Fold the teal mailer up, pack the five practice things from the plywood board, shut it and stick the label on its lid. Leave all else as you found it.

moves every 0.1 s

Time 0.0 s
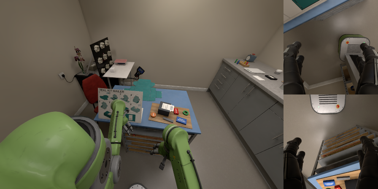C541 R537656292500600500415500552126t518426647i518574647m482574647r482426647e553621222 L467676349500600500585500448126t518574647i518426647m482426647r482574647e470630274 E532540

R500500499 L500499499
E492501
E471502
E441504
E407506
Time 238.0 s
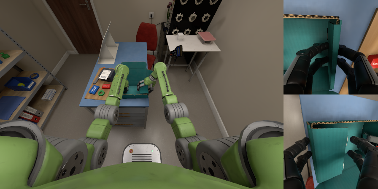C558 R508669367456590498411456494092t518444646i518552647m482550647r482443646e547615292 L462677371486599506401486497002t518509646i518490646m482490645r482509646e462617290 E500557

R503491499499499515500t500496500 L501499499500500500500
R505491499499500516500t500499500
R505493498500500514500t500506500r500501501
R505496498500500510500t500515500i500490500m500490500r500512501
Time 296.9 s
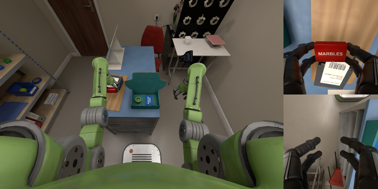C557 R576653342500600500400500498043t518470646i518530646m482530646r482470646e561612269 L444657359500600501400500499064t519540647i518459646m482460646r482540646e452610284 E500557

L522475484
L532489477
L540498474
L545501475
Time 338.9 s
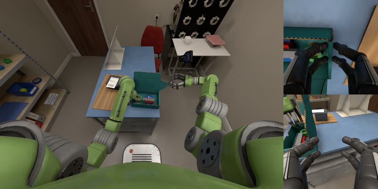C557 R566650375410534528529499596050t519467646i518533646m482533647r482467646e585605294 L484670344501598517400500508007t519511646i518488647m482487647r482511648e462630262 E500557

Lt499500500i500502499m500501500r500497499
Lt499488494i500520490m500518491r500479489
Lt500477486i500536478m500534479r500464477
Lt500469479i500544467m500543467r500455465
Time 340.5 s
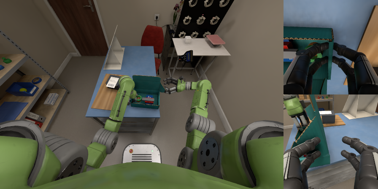C557 R548649362410534528529497596046t519471645i518533646m482533647r482467647e572615277 L484670344501599517400499509002t518509645i518490645m482490645r482508646e462629262 E500557

R474501493t500500501i500498500m500497500r500502500
R473501497t500501501i500493499m500492499r500508499
R473501501t500509499i500480496m500480495r500521495
R480500502t500520494i500467489m500467488r500534488
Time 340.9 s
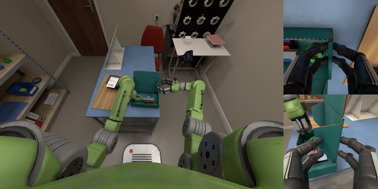C557 R538649362410534527528498596030t519477645i518523645m482521644r482479644e567616273 L484670344501599517400500508002t518508645i518490645m482490645r482509646e462629262 E500557

R488499502t500530487i500458479m500459479r500542478
R491500500t500521490i500472486m500471486r500526487
R490501500t500507497i500492497m500488496r500506498 Li500541469
R489501500t500499501i500501501m500498500r500500501
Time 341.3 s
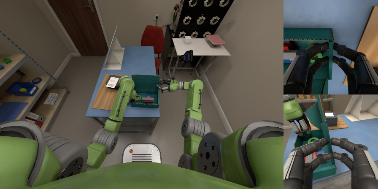C557 R535648363410534528529497596001t519489641i518506639m482510640r482498638e566616273 L483670344500599517400499508002t519509645i518490645m482491645r482510646e462629262 E500557

R488501500t500496502i500504502m500502502r500496502
Rt500497501i500504501m500501501 Lm500539471
hold
hold
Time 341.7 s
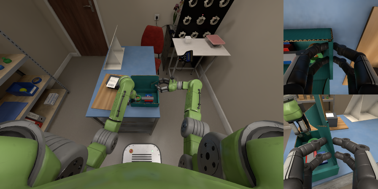C557 R534648363410534528529497596009t518485643i518511641m482516641r482494639e565617273 L483670344500599517400499507002t519509645i518490645m482492645r482510647e462629262 E500557

hold
Rm500494500
hold
R496502499t500497500i500502500m500495500r500498500
R498502502t500496501
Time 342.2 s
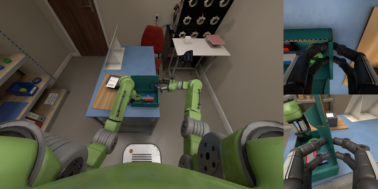C557 R534648363410534528529497596010t518485642i518511641m482516641r482493639e565617273 L483670344500599517400499507002t519509645i518490645m482492645r482510647e462629262 E500557

R500501505t500494501i500504501m500497501r500496501
R501501506t500495501 Lr500455465
R502500505t500496500i500502500
R501500502t500497501i500501500
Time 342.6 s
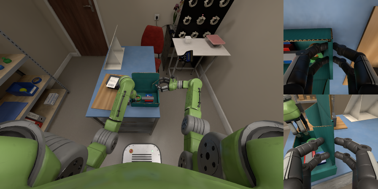C557 R535649366410534528529497596020t518479643i518515642m482515642r482490640e567616276 L484670344501598517400499507002t519508645i518490645m482492645r482510646e462629262 E500557

Rm500498500r500499500
Rt501500501m500499500
hold
Rt500501500
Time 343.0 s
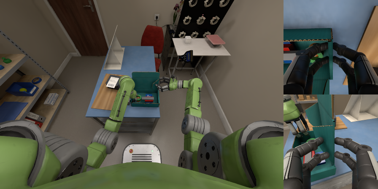C557 R535649366410534528529497596021t519478644i518515641m482515642r482489640e567616276 L484670344501598517400499507002t519508645i518490645m482492645r482510646e462629262 E500557

Rt500501499m500500499
R499500500502499500500t500498500i500505502m500504501r500493502
R500499502505498500500t500494502i500509503m500509503r500488504
R502498504509497500500t500490503i500511504m500513505r500486505
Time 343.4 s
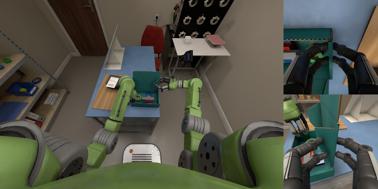C557 R535649366410533527527495596026t519476644i518519643m482519643r482484642e567616277 L484670344501598517400500507002t519508645i518490645m482492645r482510646e462629262 E500557

R504497505510497499500t500489503i500511503m500511504r500488504
R504498503509497499500t499491502m500507502r500491503
R502498501t499493501i500505501
R499500500t499497501i500502501m500501500
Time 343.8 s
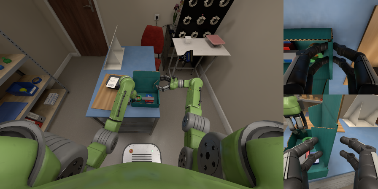C557 R537648368409530527523484596048t518465647i518529646m482530646r482471646e568617279 L484670344501598517400500508002t519508645i518490645m482492645r482510646e462629262 E500557

R494499500t500500501
R490499500t500502499i500497499m500496499r500504499
R489499500t500507498i500491498m500491498r500510498
R489499500t500507498i500491498m500491498
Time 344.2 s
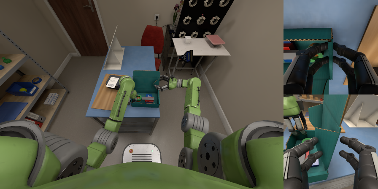C557 R534648369409530527523483596045t518466646i518527646m482527646r482473646e567617279 L484670344501598517400500508002t519508645i518490645m482492645r482510646e462629262 E500557

R489499500
R490499500m500497500
Rt500501501i500506502m500506502r500493502
Rm500507502r500490502
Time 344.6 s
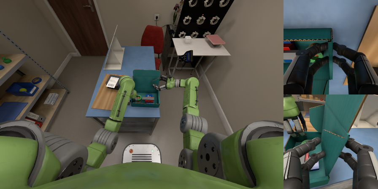C557 R531648369409530527523484596034t518471646i518522645m482522645r482478645e566617278 L484670344501598517400500508002t519508645i518490645m482492645r482510646e462629262 E500557

Rr500490503
Rr500493501
Rr500499500 Li499542470m499538472
Rr500502499 Li499542470m499538472
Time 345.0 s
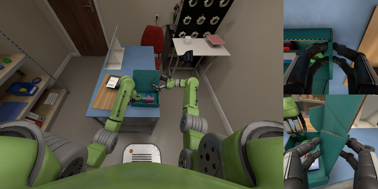C557 R531648369409530527523483596040t518471647i518527647m482528646r482469647e566617278 L484670344501598517400500508002t519508645i518490645m482492645r482510646e462629262 E500557

R499500499t501501500r500503499 L500498499r499455464
Rr500503500
hold
R499499499t500501500r500501500
hold
Ri500498500m500499500r500502500
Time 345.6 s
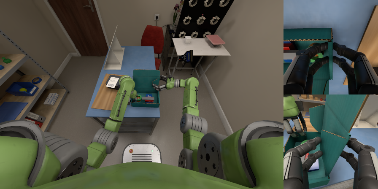C557 R530648369409530527523484596039t519472647i518527647m482528646r482472647e566618278 L484670344501599517400500508002t519508645i518490645m482492645r482510646e462629262 E500557

R500499499497500500500t500504499i500494499m500495499r500506499
R500499499493501500500t500506499i500491498m500491498r500509498
R501499498490501500500t500506499i500492498r500509498
R501499498489501501500t500506499i500493498m500493499r500507498 L500499498
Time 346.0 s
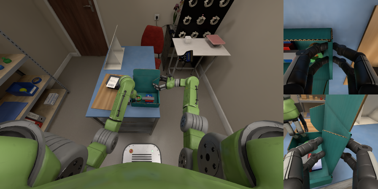C557 R531648368409533525524494597026t519477646i518519645m482520645r482480645e566616279 L484670344501599517400500508002t519508645i518490645m482491645r482510646e462629262 E500557

R501498499492501501500t500505499i500495499m500495499r500506499
Rt500505499i500496499
Rt500505499i500496500m500497500r500504500
Rt500506499i500495499m500496499r500504499
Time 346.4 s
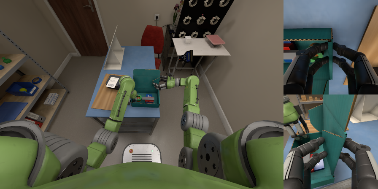C557 R531648369409534524525499597019t519481645i518516645m482516644r482485645e566615280 L484670344501598517400500508002t519508645i518490645m482491645r482510646e462629262 E500557

Rt500506499i500493499m500494499r500506499
Rt500507498i500492497m500493498r500507498
Rt500507498i500491497m500492498r500508497
Rt500507498i500491497m500492498r500509497
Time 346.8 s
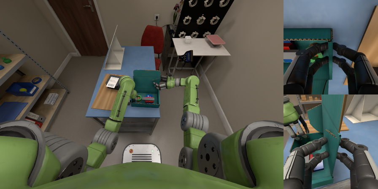C557 R531648369409534524525499597007t519487644i518509643m482510643r482489643e566615280 L484670344501598517400500508002t519508645i518490645m482491645r482510646e462629262 E500557

Rt500507499i500492498m500492498r500510497
Rt500507498i500491497m500491497r500512496
Rt500508497i500489496m500490496r500512495
Rt500508496i500488495m500488495r500513494
Ri500489495m500489495r500512494
Rt500503499i500495498m500496498r500505498
Rt500499500i500501500m500501500r500499500
Rt500499500m500501500r500499500
Rt500498500i500502500m500502500r500498500
Rt500498500i500502500m500502500r500498500
Rt500495500i500505500m500505500r500495500
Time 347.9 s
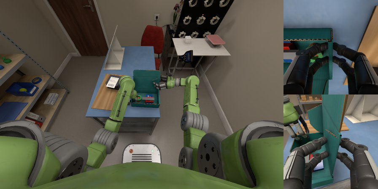C557 R531648369409534524525499597010t519485645i518512644m482512644r482488644e566615280 L484670344501599517400500508002t519508645i518490645m482491645r482510646e462629262 E500557

Rt500487501i500513502m500513502r500486502 Lt501472482i499542470m499539472r499455464
Rt500484501i500515502m500515502r500481502
Rt500485501m500512502r500487502
Rt500489501i500507501m500507501r500494501
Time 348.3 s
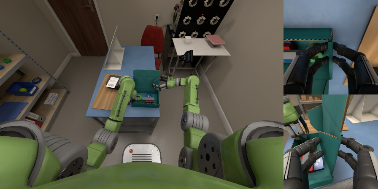C557 R531648369409534524525499597040t519469646i518525646m482525646r482472646e566615280 L484670344501599517400500508002t519508645i518490645m482491645r482510646e462629262 E500557

Ri500504501
Rt499498500
Rt499497500i500499500m500499500r500502500
Rt500506499i500490498m500491498r500509498
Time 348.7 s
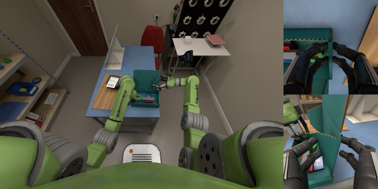C557 R531648369409534524525499597050t518463647i518528647m482528646r482470647e566615280 L484670344501599517400500508002t519508645i518490645m482491645r482510646e462629262 E500557

R506500496t500507499
R515501493t500507499
R522502492499500500500t500506499i500495499m500495499r500507499
R523502491t500502501i500510502m500510502r500492502
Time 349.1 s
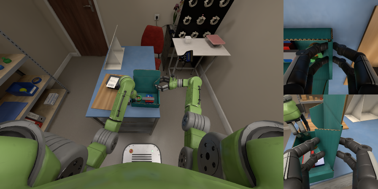C557 R536649367409534524525499597033t518470646i518519645m482519644r482479645e568615280 L484670344501599517400500508002t519508645i518490645m482491645r482510646e462629262 E500557

R524501492t500500501i500512502m500512502r500490502
R527500493
R529499494t500499500
R529499494
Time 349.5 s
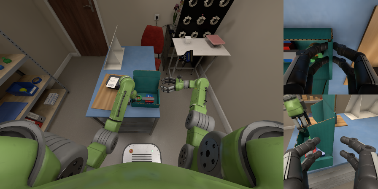C557 R547649364409534524525499597044t518470646i518530647m482530646r482470647e573614280 L484670344501598517400500508002t519508645i518490645m482491645r482510646e462629262 E500557

R520500495
hold
hold
hold
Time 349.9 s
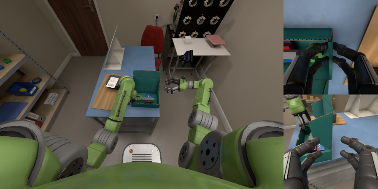C557 R553649364409534523525500597045t518469646i518530647m482531646r482469647e575613281 L484670344501598517400500508002t519508645i518490645m482491645r482510646e462629262 E500557

R499498499 Lt499472482i499541470m499539472r499455463
Lt500475485i499537476m499534477r499459470
Lt500489495i500517493m500516493r500480491
Lt501500500i500500501m500500501r500500501
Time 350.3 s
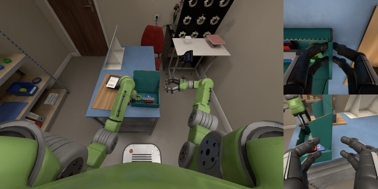C557 R553649364409534523525500597045t518469646i518530647m482531646r482469647e575613281 L484670344501598517400500508004t519509645i518489646m482490646r482510647e462629262 E500557

Lt500501500i500499500m500499500r500501500
Lt500501499i500499499m500499499r500501499
Lt500501499i500499499m500499499r500501499
Lt500504499i500497499m500496499r500504499
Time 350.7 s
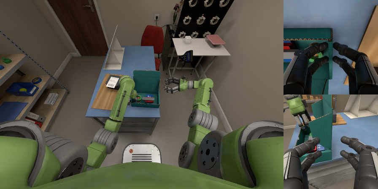C557 R553649364409534523525500597045t518469646i518530647m482531646r482469647e575613281 L484669344501598517400500508009t519512645i518487646m482488646r482513647e462629262 E500557

Lt500511500i500490500m500490500r500511499
Lt499510502r500510500
Lt499506501i500493501m500493501r500507500
R499500500t500501500i500498500m500499500r500502500 L500498499
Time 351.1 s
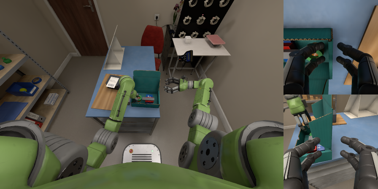C557 R553649364409534523525500597045t518469646i518530647m482531646r482469647e575613281 L484669344501598517400500508027t518522646i518478646m482479646r482522646e462629262 E500557

R501503514499498496500t500507500i500493500m500493500r500507500 L500489500500499500500
R503507532498497492500t500511500i500488500m500488500r500512500 L499478500500498500500
R496512541498496489500t500511500i500488500m500489500r500512500 L499471500500498500500r500499500
R484518539498496488500t500502500i500496499m500497500r500504499 L500469500500498500500t500503500i500498500m500497500r500502500
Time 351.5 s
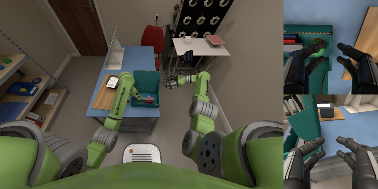C557 R552654376412543518520500598023t518480646i518519647m482520646r482480647e577609293 L484661344501598518400500506028t518522646i518478647m482478646r482522646e462626263 E500557

R471522532498496487500t500512496i500482493m500483494r500518493 L506468494500493497500t500509501i500492500m500491500r500508500
R462523526499496487500t500503500i500497500m500497500r500503500 L512467487501486494500t500514501i500487500m500486500r500513500
R456524520499497487500t500507498i500490497m500489497r500510497 L516467481502482492500t500517500i500483500m500483500r500517500
R453524514499497487500t500496502i500506503m500505503r500494503 L518467481502482491500t500517500i500482500m500482500r500518500
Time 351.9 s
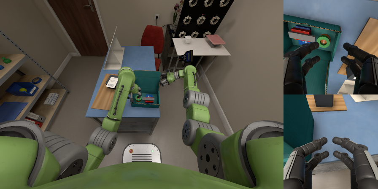C558 R537664386419558511513500599008t518486645i518511644m482512644r482489644e572607305 L490647339505598521401508487058t518538647i518463647m482463646r482536646e463620261 E500557

R452524508499497488500t500504499i500494498m500494498r500506498e483501508 L518468483502482491500t500517500i500481500m500481500r500519500e501487493
R450525505499496488500t500498501i500506502m500504502r500495502 L518468486502482492500t500518500i500481500m500481500r500519500
R449526502499496487500i500504502r500496502 L517469494502481492500t500518500i500481500m500481500r500519500
R450524502499496488500t500497501m500505502 L516470504502481491500t500514500i500483500m500483500r500517500
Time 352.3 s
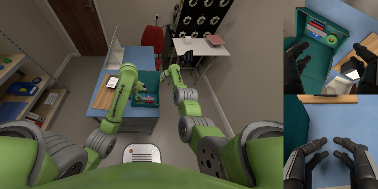C557 R517674388429571505507500600014t518485646i518515646m482514646r482486646e560607311 L497634336510596526409520462104t518560647i518440647m482440647r482560647e464614258 E500557

R465517500499498492500 L514472514502482491500t500511500
R484507499500499496500t500499501 L513472522502482491500
L513472526502482491500
L513472527502482491500
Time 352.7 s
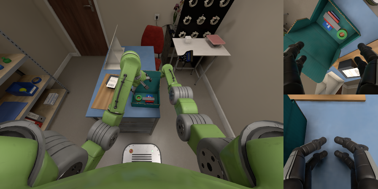C558 R511678388433574503505500600016t518484647i518516647m482516646r482484647e554606312 L503623346515594532425531441120t518569647i518432647m482432647r482568647e467607265 E500557

L513473527503482492500
L512473527503482492500
L512473527503482492500
L511472527504482491500
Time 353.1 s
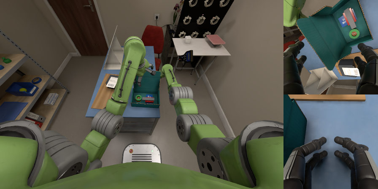C558 R511678388433574503505500600016t518484647i518516647m482516646r482484647e554606312 L508612357515591538447540426120t518569647i518432647m482432647r482568647e471600274 E500557

L511473528504482491500
L512474529504482491500
L511478533503481492500
L509484538503481492500
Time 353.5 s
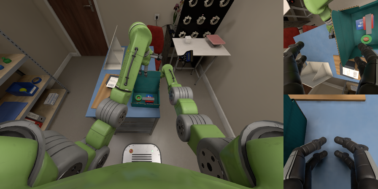C558 R511678388433574503505500600016t518484647i518516647m482516646r482484647e554606312 L513603371515588545473548416120t518569647i518432647m482432647r482568647e476593283 E500557

L507491545504482491500
L504497549504482491500
L501500536503488494500
L500500516503495498500
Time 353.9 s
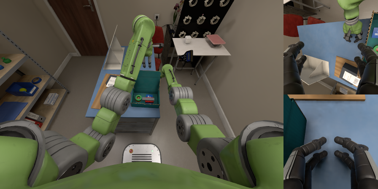C558 R511678387433574503505500600016t518484647i518516647m482516646r482484647e554606311 L514601387513585550495551414120t518569647i518432647m482432647r482568647e479587293 E500557

hold
hold
hold
hold
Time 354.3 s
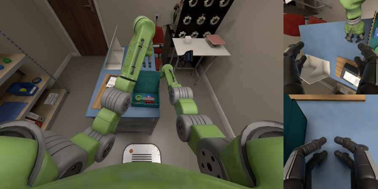C557 R511678388433574503505500600016t518484647i518516647m482516646r482484647e554607312 L514601387513584552495553415120t518569647i518432647m482432647r482568647e479588294 E500557

L499501500
L499502500
hold
hold
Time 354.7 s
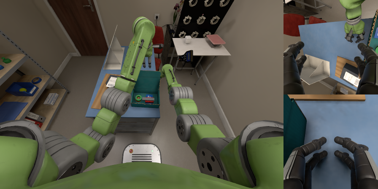C558 R511678387433574503505500600016t518484647i518516647m482516646r482484647e554606312 L514602387513584552495553415120t518569647i518432647m482432647r482568647e479588293 E500557

hold
L499514487499500500500
L498528475497499500500
L497530461496499500500
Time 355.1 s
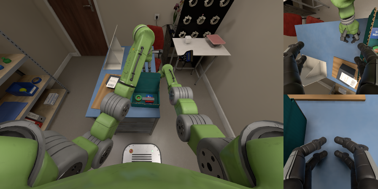C558 R511678387433574503505500600016t518484647i518516647m482516646r482484647e554606312 L514609381512586550496551414120t518568647i518432647m482432647r482568647e478593289 E500557

L496521453495500500500e492520471
L496520448493500500500
L496524449492500501500
L497529452491500501500
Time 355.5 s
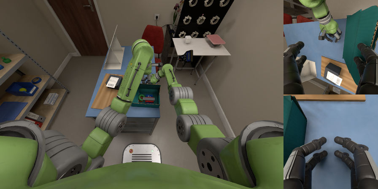C558 R511677388433574503505500600016t518484647i518516647m482516646r482484647e554606312 L513618361512589543496544410119t518567647i518432647m482432647r482567647e475600277 E500557

L497535455491500501500r500502499
R499499494 L497541460491500501500t500501499
R499499488 L497547464492500501500
R499500484 L497556469492500501500
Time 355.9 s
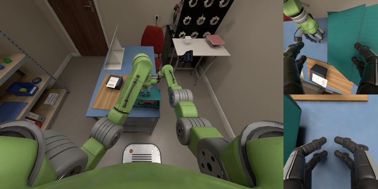C557 R511677386433574504505499600016t518484647i518516647m482516646r482484647e554608311 L512629348511595531495531405113t518561648i518432647m482432647r482561646e471604269 E500557

R500501501 L500500502501500500500i500501499m500502500
L500499506503500498500r500505501
Lt501500500m500501500r500500502e497507495
Lt500499500r500499502
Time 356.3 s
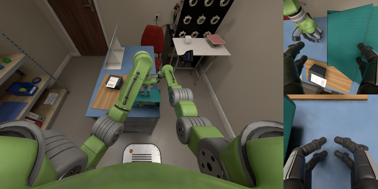C558 R511678386433574503505501600016t518484647i518516647m482516646r482484647e554608309 L512628347511595529496529404118t519568646i518433646m482434647r482572645e472603268 E500557

Lr500497502
Lt500499500r500495502
L500499499r500494502e500508498
L500499502r500495502e500507500
